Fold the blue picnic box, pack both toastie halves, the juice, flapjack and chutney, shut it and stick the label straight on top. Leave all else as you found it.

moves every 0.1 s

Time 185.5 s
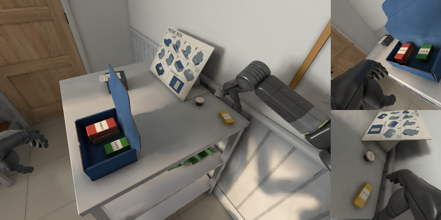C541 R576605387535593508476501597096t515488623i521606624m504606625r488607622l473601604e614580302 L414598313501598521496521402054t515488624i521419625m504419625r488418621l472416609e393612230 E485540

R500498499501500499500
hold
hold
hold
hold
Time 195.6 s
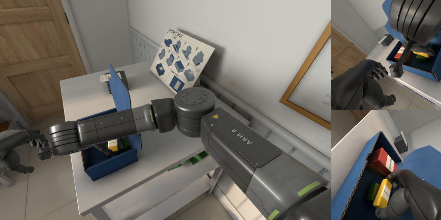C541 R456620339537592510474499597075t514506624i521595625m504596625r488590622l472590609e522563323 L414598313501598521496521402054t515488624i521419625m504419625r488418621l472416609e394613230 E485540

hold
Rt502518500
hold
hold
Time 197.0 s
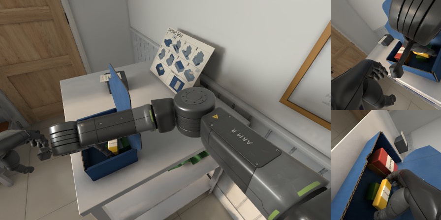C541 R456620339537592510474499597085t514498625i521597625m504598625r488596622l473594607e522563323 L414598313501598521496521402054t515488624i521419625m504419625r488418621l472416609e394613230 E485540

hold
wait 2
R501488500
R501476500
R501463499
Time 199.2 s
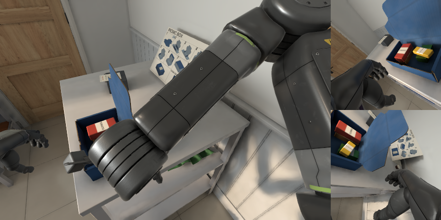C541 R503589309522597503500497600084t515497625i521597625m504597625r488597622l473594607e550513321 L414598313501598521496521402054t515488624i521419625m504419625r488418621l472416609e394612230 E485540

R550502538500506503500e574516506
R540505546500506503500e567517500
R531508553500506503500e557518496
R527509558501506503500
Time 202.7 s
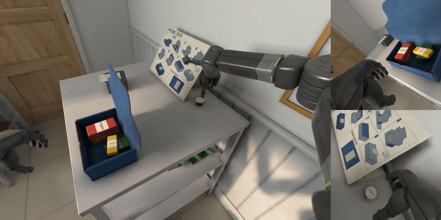C541 R551606410501600500535500594094t515492624i522602625m505600625r487568616l474578611e590543324 L413598313501598521496521402054t515488624i521419625m504419625r488418621l472416609e393612230 E485540

Rm501506500r503472452l504460454
Rr501493470l502487457
Rl500500479
Rl501500496
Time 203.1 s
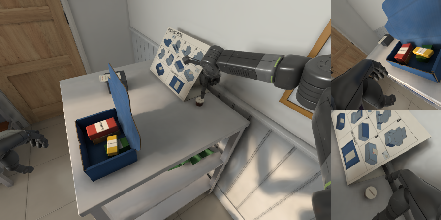C541 R551606410501600500535500594096t515488623i523603625m506606626r490540567l478539562e590543324 L413598313501598521496521402054t515488624i521419625m504419625r488418621l472416609e393612230 E485540

Rl501500498
hold
hold
Rl500500499
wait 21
R498510505500501501500t500511502i500495501m500495500e492503504
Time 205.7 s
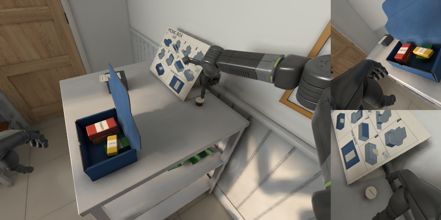C541 R551606410501600500535500594096t515488623i523603625m506606626r490540567l479539560e590543324 L413598313501598521496521402054t515488624i521419625m504419625r488418621l472416609e393612230 E485540

R496522510i500490501m500490500
R494530512t500509501i500490500m500489500
R495531511t500505500m500490500
R497531506t500505500i501501499m500495500
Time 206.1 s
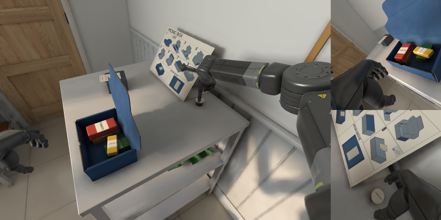C541 R549618415500600499536500593077t515500624i523592626m506593626r490540567l479539560e584548327 L414598313501598520496520402054t515488624i521419625m504419625r488418621l472416609e393612230 E485540

R499531502i500501500m500498500r500501499
R500525499t501514500i500494500m500494499r500501498l500501498
R500518499t500502500i500501500m500499500r500501500l500500499
R500508499t500497500i500499500r500500501
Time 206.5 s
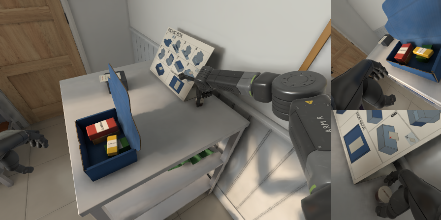C541 R549627415500600500536500593067t515508625i524591626m506589625r490541566l478539559e581554328 L414598313501598521496521402054t515488624i521419625m504419625r488418621l472416609e393613230 E485540

Rr500500501
hold
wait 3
R501499499
R502498499
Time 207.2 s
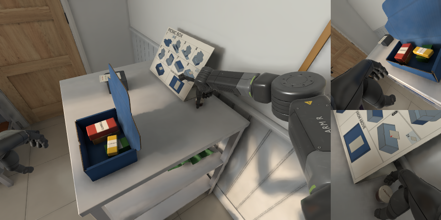C541 R549628415500600500536500593073t515503625i523591626m506591625r490540566l478539559e581555328 L414598313501598521496521402054t515488624i521419625m504419625r488418621l472416609e393612230 E485540

hold
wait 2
Rt500502500m500497500
Rt500504500i500497500m500495500
Rt500504500
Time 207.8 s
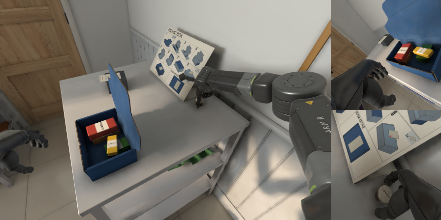C541 R549627415500600500536500593068t515505625i523589626m506587626r490540566l478539559e581554328 L414598313501598521496521402054t515488624i521419625m504419625r488418621l472416609e393612230 E485540

Rt500504500i500497500m500495500
Rt500504500i500497500m500495500
Rt500504500i500497500m500495500
Rt500504500i500497500m500495500
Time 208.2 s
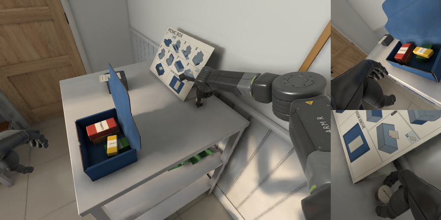C541 R549627415500600500536500593058t515510625i523585626m506581626r490540566l478539559e581554328 L414598313501598521496521402054t515488624i521419625m504419625r488418621l472416609e393612230 E485540

Rt500504500i500497500m500495500
Rt500504500i500496500m500495500
Rt500504500i500496500m500495500
Rt500504500i500496500m500495500
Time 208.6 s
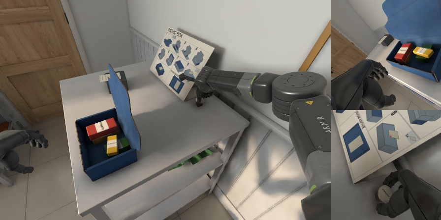C541 R549627415500600500536500593048t515514625i523581626m506575626r490540566l478539559e581554328 L414598313501598521496521402054t515488624i521419625m504419625r488418621l472416609e393612230 E485540

Rt500504500i500495500m500495500
Rt500504500i500495500m500495500
Rt500504500i500494500m500494500
Rt500504500i500494500m501494500
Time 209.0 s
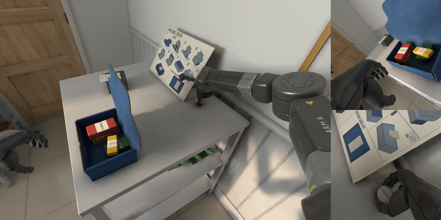C541 R549627415500600500536500593039t515518625i523574626m506570626r490540566l478539559e581554328 L414598313501598521496521402054t515488624i521419625m504419625r488418621l472416609e393612230 E485540

Rt500499500i500494500m501500500
Ri500493500
Ri500493500
Rt500507499i500498499m500496499
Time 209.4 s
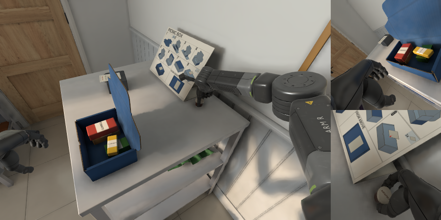C541 R549627415500600500536500593039t515515625i524568626m507570626r490540566l478539559e581554328 L414598313501598521496521402054t515488624i521419625m504419625r488418621l472416609e393612230 E485540

Rt501515498i500497499m499492498r500500498l501501498
Rt502521496i499494498m499490497r500500497
Ri499491498r500500497l501501497
R500494499t501513498i499493498m500493498r500500497e500493499
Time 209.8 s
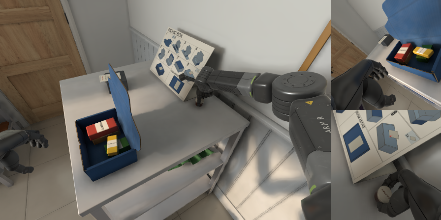C541 R549627415500600500536500593034t516519624i524569626m506568626r490540563l479540556e581554328 L414598313501598521496521402054t515488624i521419625m504419625r488418621l472416609e393612230 E485540

R499485499r500500497l500500498
R500473496r500500497l500500498
R503462491r500500497l500500498
R505458484500499500500
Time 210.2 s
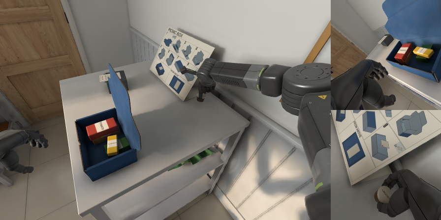C541 R550616413500600500536500593035t515519624i524569625m506568626r490540560l479540554e584549327 L414598313501598521496521402054t515488624i521419625m504419625r488418621l472416609e393612229 E485540

R504460478500496500500r500501497l500501498
R499469467500489500500t500515497i499493498m500493497l500501498e533480482 Le500500500
R493479454500481500500t501516497i499492498m500492497r500501498e541484475
R489487443499476500500t501518496i499491498m500491497r500501498l500501499e543490472
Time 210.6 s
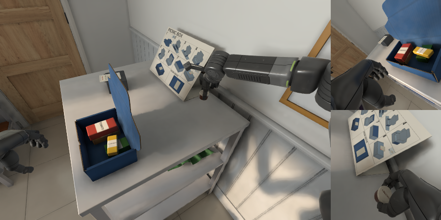C541 R549606399500600501519499598035t515519624i524569625m506568625r490541557l478541552e597541320 L413598313501598521496521402054t515488624i521419625m504419625r488418621l472416609e393612230 E485540

R488490439499474500500l500501499e541496471
R487490439499473500500r500501499e537500471
R487490439499473501500r500501499e533501471
R487490440499473501500
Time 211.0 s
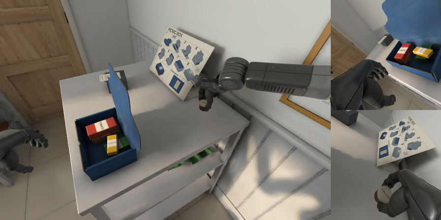C541 R545602378500600501487499599034t515519624i524569625m507568625r490542556l478542551e612540309 L414597313501598520496520402054t515488624i521419625m504419625r488418621l472416609e393612230 E485540

R487490440499473500500
R486490439499473500500
R487490439499474500500
R489492452499479500500
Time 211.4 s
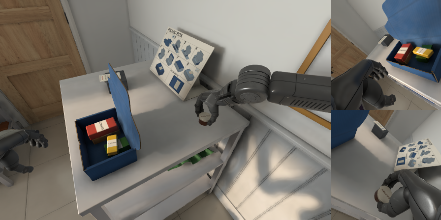C541 R539598352500600501450499587034t515519624i524569625m507568625r490543556l478542551e622543298 L413597313501598521496521402054t515488624i521419625m504419625r488418621l472416609e393612230 E485540

R494496473499488500500
hold
Rt501512498i499493499m500493498
hold
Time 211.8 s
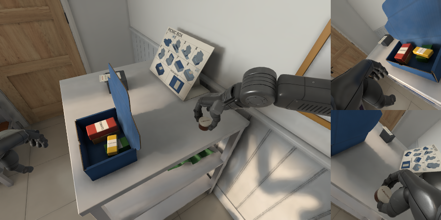C541 R538597348500600500444500583035t515519624i524569626m507568626r490543555l478542551e624544296 L413597313501598521496521402054t515488624i521419625m504419625r488418621l472416609e393612230 E485540

hold
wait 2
R499500500
hold
hold
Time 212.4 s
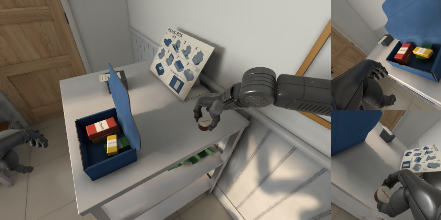C541 R538597348500600500444500583035t516519624i524569626m507568626r490543555l478542551e624544296 L413597313501598521496521402054t515488624i521419625m504419625r488418621l472416609e393612230 E485540

hold
R500497500 L500497500e497495497
R500490499e501502499 L500491499e492484493
R499482499e501501499 L500482499e488471490
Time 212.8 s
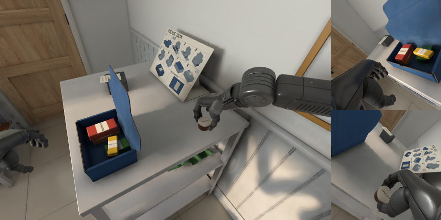C541 R538597348500600500444500583035t516519624i524569626m507568626r490543555l478542551e624545296 L413597313501598521496521402054t515488624i521419625m504419625r488418621l472416609e391611230 E485540

R500475499e501498499 L500475499e487464490
R500470500e500493500 L500470500e487460493
R500471500e500490499 L500472500e489462493
R500476500e499488500 L499476500e492466493
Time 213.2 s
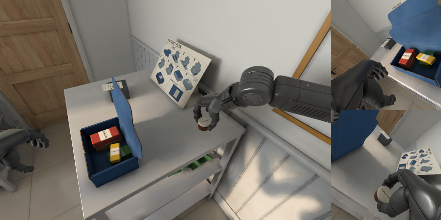C540 R537596351500600500445500583035t516519624i524569626m507568626r490543555l478542551e623552299 L413596316501598521496521402054t515488624i521419625m504419625r488418621l472416609e386605229 E485540

R499478500e499488500 L499478500e494469493
R499478500e499489500 L499478500e494469493
R499478501e499490500 L500479500e493468492
R500482501e499492500 L500482500e493469490
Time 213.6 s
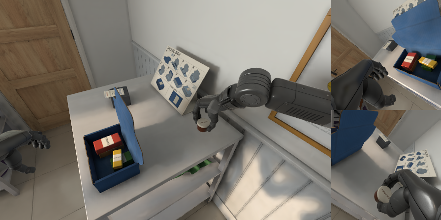C539 R537597352500600500444500583035t516519624i524569626m507568626r490543555l478542551e623558301 L412597317501598520496521402054t515488624i521419625m504419625r488418621l472416609e383603228 E485540

R500489500e499498499 L500489500e494474490
Re499503499 Le495486493
R500499499
hold
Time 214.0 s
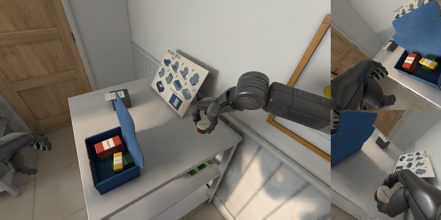C539 R537599353500600500445500583035t516519624i524569626m507568626r490543555l478542551e622562301 L412599317501598520496520402054t515488624i521419625m504419625r488418621l472416609e381600225 E485540

hold
L500498499
B500501499
B498506495
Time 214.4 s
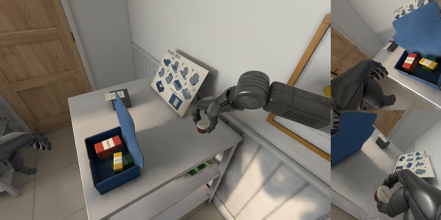C539 R537599353500600500444500583035t516519624i524569626m507568626r490543555l478542551e622562301 L412599317501598521496521402054t515488624i521419625m504419625r488418621l472416609e381600225 E485540

B496514486
B493525476
B491535467
B489543460
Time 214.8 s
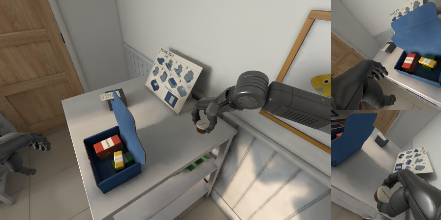C539 R536599352500600500444500583035t516519624i524569626m507568626r490543555l478542551e621562304 L411599317501598520496520402054t515488624i521419625m504419625r488418621l472416609e382600223 E485540

B487550452
B486556447
B485562442
B485563441
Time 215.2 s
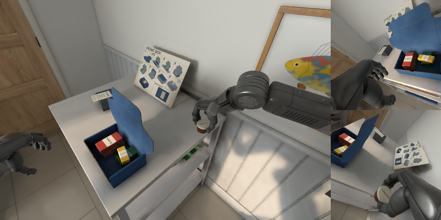C539 R537599353500600500444500583035t516519624i524569626m507568626r490543555l478542551e623562306 L412598317501598521496521402054t515488624i521419625m504419625r488418621l472416609e383600225 E485540

B484564439
B484565438
B485562441
B486558445
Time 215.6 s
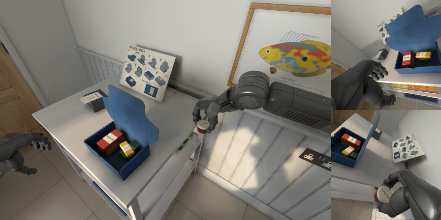C539 R537598353500600500445500583035t516519624i524569626m507568626r490543555l478542551e624562306 L412599317501598521496521402054t515488624i521419625m504419625r488418621l472416609e384600226 E485540

B487554449
B488547455
B490539463
B492530471
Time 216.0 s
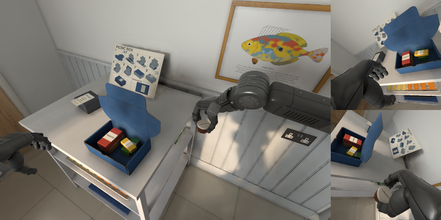C539 R537598353500600500444500583035t516519624i524569626m507568626r490543555l478542551e624562304 L413599317501598521496521402054t515488624i521419625m504419625r488418621l472416609e383600226 E485540

B495520481
B497510490
B499505496
B501507495
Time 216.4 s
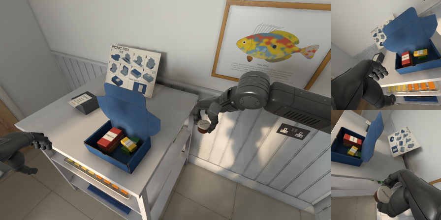C539 R538599353500600500445500583035t516519624i524569626m507568626r490543555l478542551e623561301 L413599317501598521496521402054t515488624i521419625m504419625r488418621l472416609e382600226 E485540

Ri498493498 B502515490
B504524483
B505532478
B506539473
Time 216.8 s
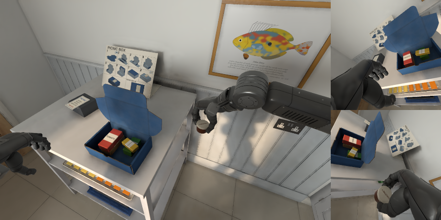C539 R536599352500600500444500583035t516519624i523569625m507568626r490543555l478542551e622562303 L411599317501598521496521402054t515488624i521419625m504419625r488418621l472416609e382600224 E485540

B507545469
B508550465
B509555461
B510558458
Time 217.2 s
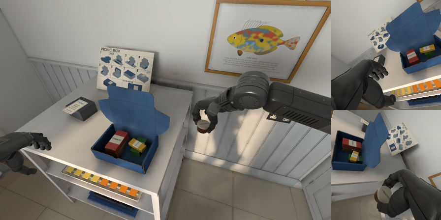C539 R537599353500600500444500583035t516519624i523569625m507568626r490543555l478542551e623562303 L412598317501598521496521402054t515488624i521419625m504419625r488418621l472416609e383600224 E485540

B511562456
B511565455
B511565454
B511566453
